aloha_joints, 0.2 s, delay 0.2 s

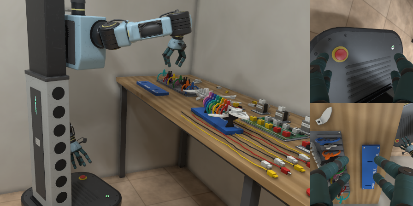R joints 112 53 -105 100 -72 81 66, 493 -202 940, 5 17 -98, -94 34 1, 44, tips 19 -30 131, 19 30 131, -19 30 131, -19 -30 131. L joints -15 15 -45 45 -60 13 -162, 126 108 345, 19 -50 -85, -5 -87 50, 112, tips 19 66 131, 19 -66 131, -19 -66 131, -19 66 131. Torso joints 598. Base. Camera -693 -1271 1173, 68 68 -27, 72 -69 5
[-0.268, 0.264, -0.781, 0.787, -1.040, 0.224, -2.819, 1.00, 0.019, 0.066, 0.131, 0.019, -0.066, 0.131, -0.019, -0.066, 0.131, -0.019, 0.066, 0.131, 1.953, 0.920, -1.831, 1.751, -1.262, 1.418, 1.145, 0.39, 0.019, -0.030, 0.131, 0.019, 0.030, 0.131, -0.019, 0.030, 0.131, -0.019, -0.030, 0.131, 0.598, 0.000, 0.000, 0.000]

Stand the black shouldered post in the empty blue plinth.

[-0.270, 0.264, -0.778, 0.789, -1.040, 0.223, -2.822, 1.00, 0.019, 0.066, 0.131, 0.019, -0.066, 0.131, -0.019, -0.066, 0.131, -0.019, 0.066, 0.131, 1.954, 0.923, -1.831, 1.756, -1.263, 1.418, 1.147, 0.40, 0.019, -0.030, 0.131, 0.019, 0.031, 0.131, -0.019, 0.031, 0.131, -0.019, -0.031, 0.131, 0.598, 0.057, 0.028, -0.003]
